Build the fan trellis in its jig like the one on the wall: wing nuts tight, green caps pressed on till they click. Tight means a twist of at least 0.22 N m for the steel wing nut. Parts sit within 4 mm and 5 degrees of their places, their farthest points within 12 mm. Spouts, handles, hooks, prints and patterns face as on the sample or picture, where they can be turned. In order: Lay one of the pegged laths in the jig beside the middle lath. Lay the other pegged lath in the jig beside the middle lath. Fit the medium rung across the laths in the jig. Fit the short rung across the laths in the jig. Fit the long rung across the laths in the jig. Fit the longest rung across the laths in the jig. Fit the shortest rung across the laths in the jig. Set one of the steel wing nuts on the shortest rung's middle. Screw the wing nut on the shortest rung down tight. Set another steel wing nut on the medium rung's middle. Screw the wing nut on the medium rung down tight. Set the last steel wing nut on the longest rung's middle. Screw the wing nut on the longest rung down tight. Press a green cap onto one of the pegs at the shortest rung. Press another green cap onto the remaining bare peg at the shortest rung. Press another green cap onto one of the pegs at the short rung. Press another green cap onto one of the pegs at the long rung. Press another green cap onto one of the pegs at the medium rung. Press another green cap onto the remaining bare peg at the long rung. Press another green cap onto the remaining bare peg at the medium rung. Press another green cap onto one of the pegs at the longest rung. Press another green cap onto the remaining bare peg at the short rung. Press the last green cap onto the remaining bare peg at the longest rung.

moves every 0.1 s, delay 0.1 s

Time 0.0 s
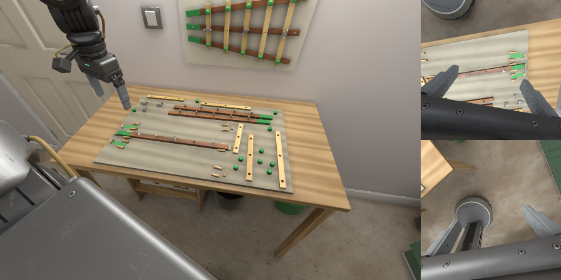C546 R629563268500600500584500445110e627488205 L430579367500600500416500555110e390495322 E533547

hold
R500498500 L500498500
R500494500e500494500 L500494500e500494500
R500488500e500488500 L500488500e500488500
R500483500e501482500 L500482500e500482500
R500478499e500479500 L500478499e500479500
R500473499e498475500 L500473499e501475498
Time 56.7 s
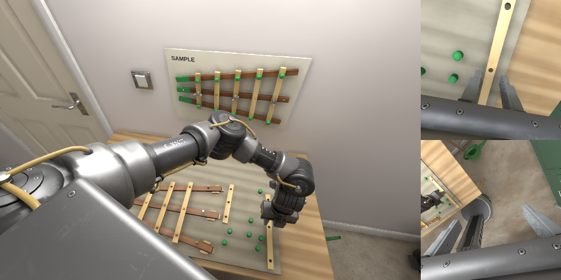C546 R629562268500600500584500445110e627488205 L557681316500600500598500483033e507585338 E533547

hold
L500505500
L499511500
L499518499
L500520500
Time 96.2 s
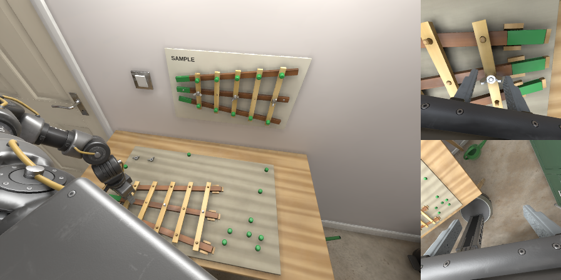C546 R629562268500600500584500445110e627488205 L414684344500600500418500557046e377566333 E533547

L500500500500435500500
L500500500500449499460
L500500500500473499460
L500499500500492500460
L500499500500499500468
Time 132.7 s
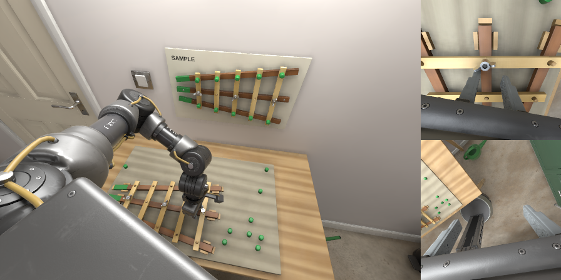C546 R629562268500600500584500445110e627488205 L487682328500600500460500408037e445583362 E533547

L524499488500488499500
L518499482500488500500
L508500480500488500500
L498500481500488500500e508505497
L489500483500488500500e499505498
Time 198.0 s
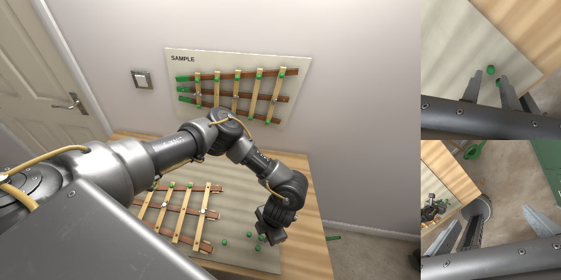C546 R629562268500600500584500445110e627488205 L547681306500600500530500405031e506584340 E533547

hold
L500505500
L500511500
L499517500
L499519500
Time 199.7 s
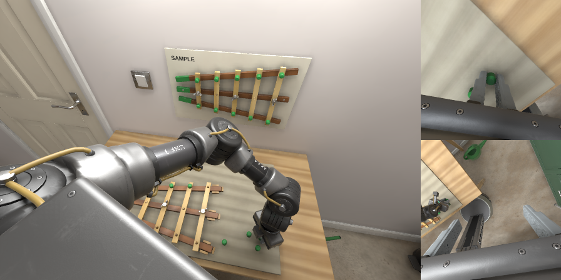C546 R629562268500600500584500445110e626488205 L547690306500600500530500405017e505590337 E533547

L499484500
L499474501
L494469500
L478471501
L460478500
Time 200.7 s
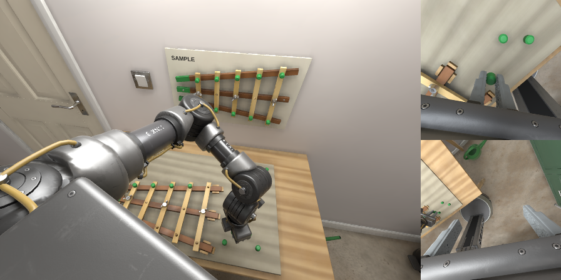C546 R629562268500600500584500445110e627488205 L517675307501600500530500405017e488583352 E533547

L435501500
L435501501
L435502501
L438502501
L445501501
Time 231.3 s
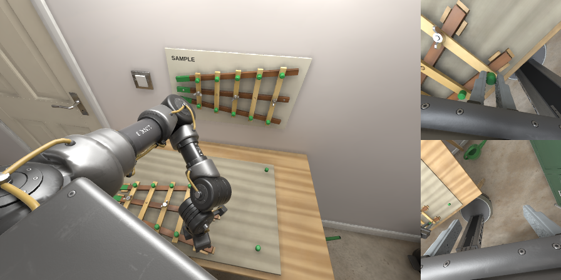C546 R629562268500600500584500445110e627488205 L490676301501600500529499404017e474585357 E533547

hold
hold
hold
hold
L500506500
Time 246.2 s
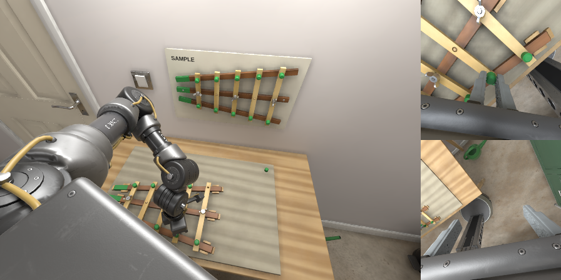C546 R629562268500600500584500445110e627488205 L470676313500600500529500404017e443582362 E533547

L438501513e401483475
L438501513e404478466
L441501512e414475460
L447500510e431474461
L461500508e456479471
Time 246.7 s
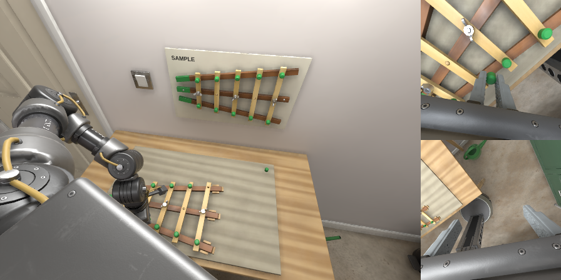C546 R629562268500600500584500445110e627488205 L440677319500600500530500404017e397573349 E533547

L476500506
L489500503
L497500501500500500500
hold
hold
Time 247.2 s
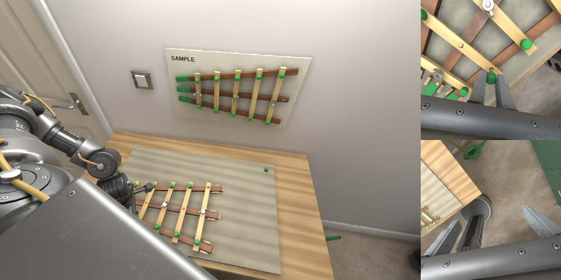C546 R629562268500600500584500445110e626488205 L430677322500600500529500404017e383567340 E533547

hold
L500505499
L500511499
L500516499e503511500
L500517500
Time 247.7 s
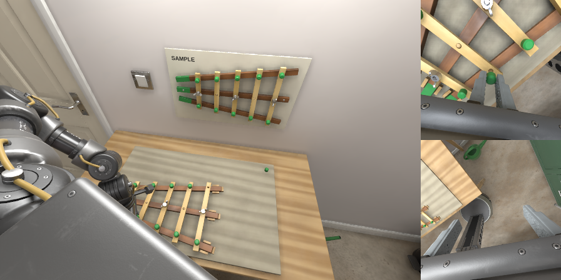C546 R629562268500600500584500445110e627488205 L430680321500600500529500404017e384568341 E533547

L500516500
L500514500
L500511500
L500512500
L500511500
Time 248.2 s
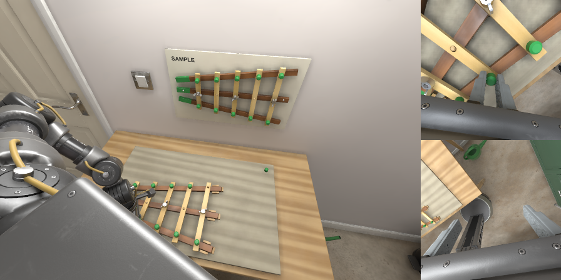C546 R629563268500600500584500445110e627488205 L430686322500600500529500404017e385573341 E533547

hold
hold
L500506500
L500502500
L500499500
L499496500
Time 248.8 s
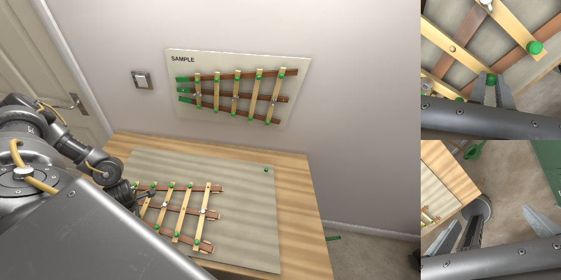C546 R629563268500600500584500445110e627488205 L430686322500600500529500404017e386573341 E533547

hold
L500497500
hold
L500499500
hold
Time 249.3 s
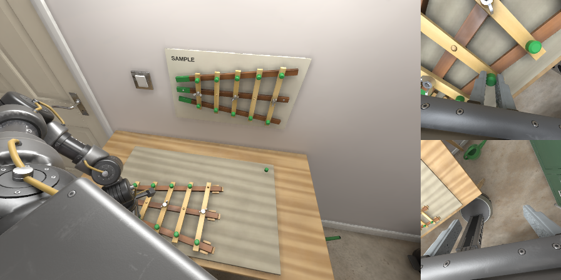C546 R629562268500600500584500445110e627488205 L430685322500600500529500404017e385572341 E533547

L500498500
L500495500
hold
L500501500
L500506500
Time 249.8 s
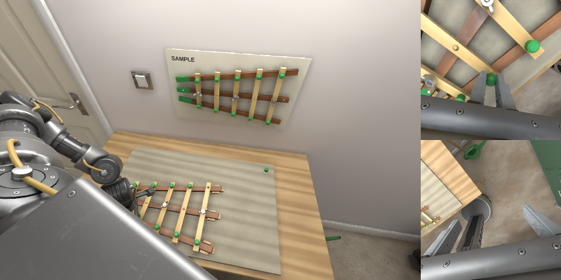C546 R629562268500600500584500445110e627488205 L430683322500600500529500404017e385571340 E533547

L500508500
L500506500500500500513
hold
hold
hold
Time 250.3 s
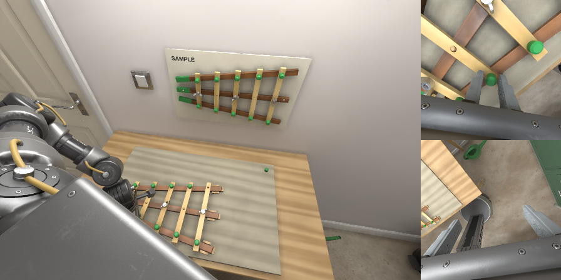C546 R629562268500600500584500445110e627488205 L430686321500600500529500404030e386573341 E533547

L500497500
L500492500
L500488500
L500487500
L500489500
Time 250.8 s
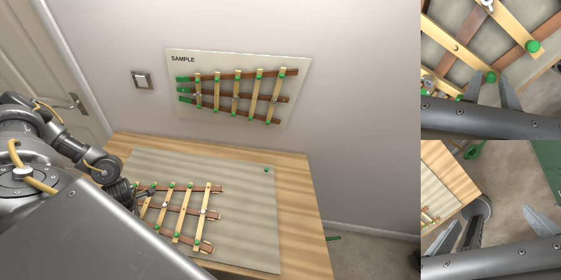C546 R629562268500600500584500445110e627488205 L430683321500600500529500404030e385571340 E533547

hold
hold
hold
L500500500500500500470
hold
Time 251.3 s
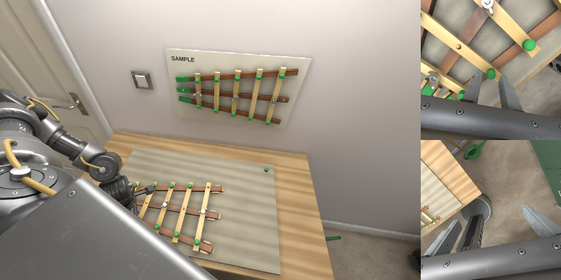C546 R629562268500600500584500445110e627488205 L430680322500600500529500404030e383570340 E533547

hold
hold
hold
hold
L500503500
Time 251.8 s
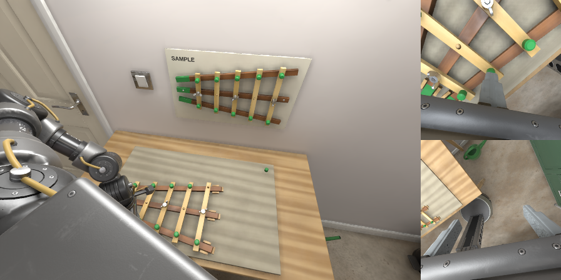C546 R629562268500600500584500445110e627488205 L430680322500600500529500404000e383570340 E533547

L500508500
L500511500
L500513500
L500515500
hold
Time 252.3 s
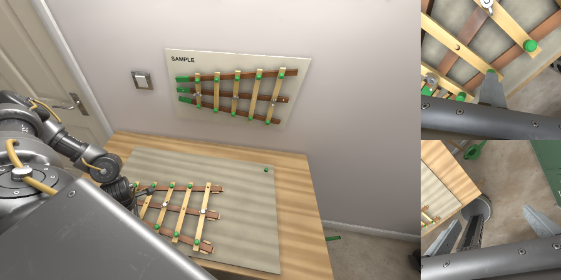C546 R629563268500600500584500445110e626488206 L430682322500600501529501404000e384571341 E533547

hold
hold
hold
L500511500
L500506500
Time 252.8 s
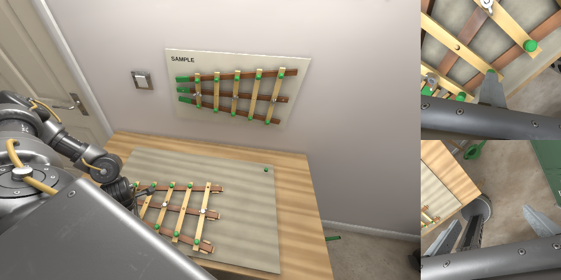C546 R629563268500600500584500445110e626488206 L430682322500600501529501404000e384571341 E533547

L500501500
L500498500499500499530
L500497500
hold
hold
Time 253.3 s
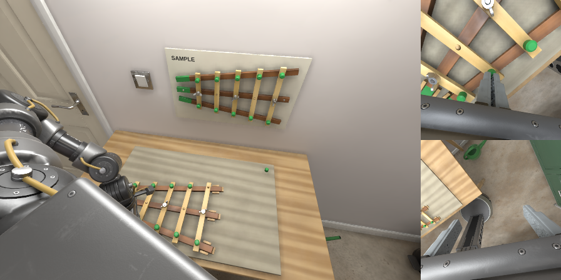C546 R629562268500600500584500445110e627488205 L431681321501600500529500404010e384570339 E533547

hold
hold
hold
L499504500
L500508500
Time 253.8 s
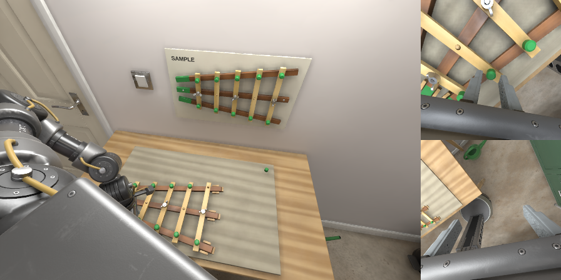C546 R629562268500600500584500445110e627488205 L430681321501600500529500404030e383570339 E533547

L500510499
L501510500
L500507500
hold
hold
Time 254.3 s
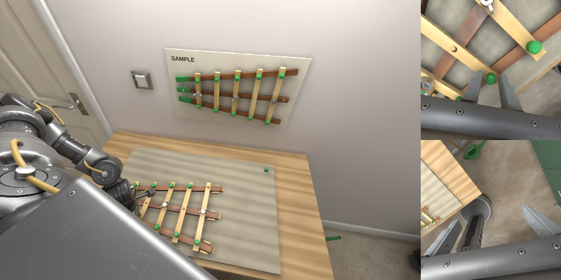C546 R629562268500600500584500445110e627488205 L430685321501600500529500404030e385573340 E533547

L500500500500500500470
hold
hold
hold
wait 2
L500497500
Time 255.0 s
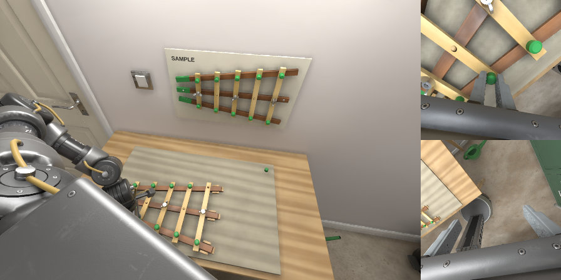C546 R629562268500600500584500445110e627488205 L430685321501600500529500404017e385573340 E533547

L500496500
L500496500
hold
hold
hold
L500501500
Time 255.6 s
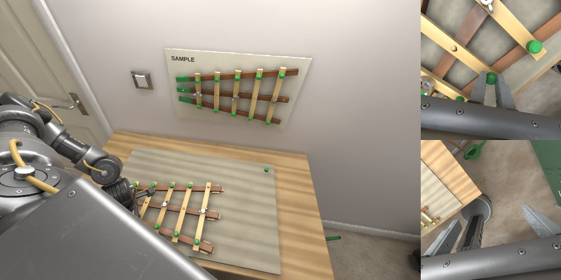C546 R629562268500600500584500445110e627488205 L430684321501600500529500404017e385572340 E533547

L500503500500500500514
L500503499
hold
hold
L500499500
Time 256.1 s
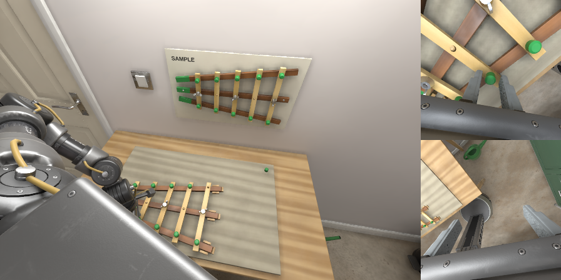C546 R629562268500600500584500445110e627488205 L430685321501600500529499404031e385573340 E533547

L500492500
L501484501
L505473505
L511467511
L523470523e514488516
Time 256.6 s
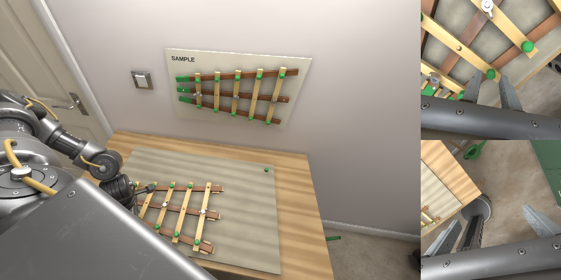C546 R629562268500600500584500445110e627488205 L432678323501600500529500404031e383570339 E533547

L535478534e528494527
L541484541500500501500
L539487539
L529490529
L518493518
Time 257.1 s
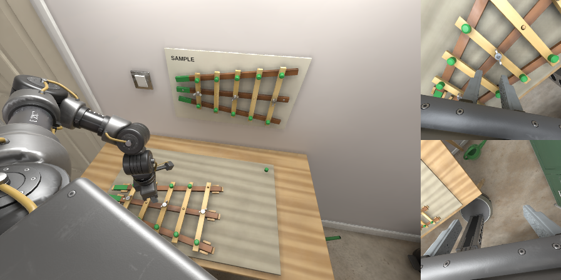C546 R629562268500600500584500445110e626488205 L448667339500600500529500404031e395566349 E533547

L508496508
hold
hold
hold
hold
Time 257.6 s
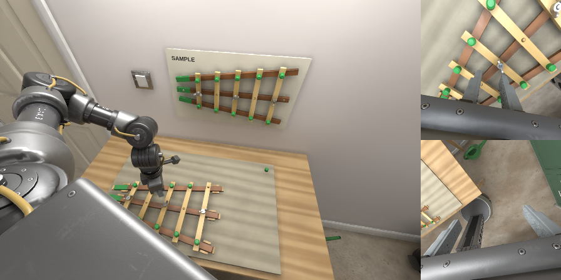C546 R629562268500600500584500445110e627488205 L452666343500600500529500404031e400566353 E533547

B500500496
B500500484
B500500466
R501500498 L502500500 B500500448
B500500436
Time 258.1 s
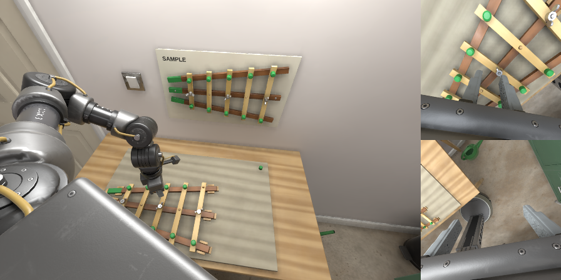C546 R629562268500600500584500445110e628488207 L452666342501600500529500404031e398566351 E533547

R503501497 B500500431
B500500432
B500500436
B500500446
B500500462
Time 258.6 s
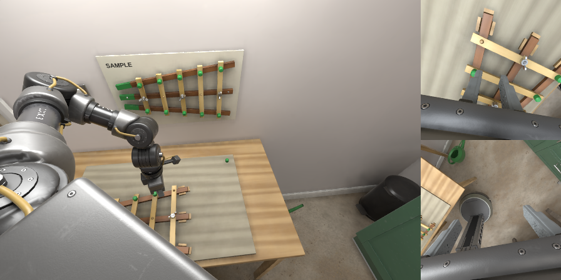C546 R629562267500600500584500445110e627488207 L452666343500600500529500404031e397566351 E533547

B500500480
R499500502 L499500500
R499500503 L498500500
hold
hold
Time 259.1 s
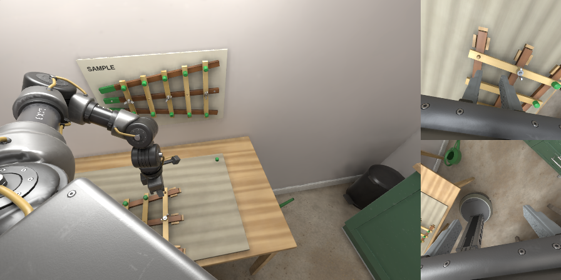C546 R629562268500600500584500445110e627488205 L452666342500600500529500404031e400566353 E533547

hold
hold
E500503
E499518
E497537
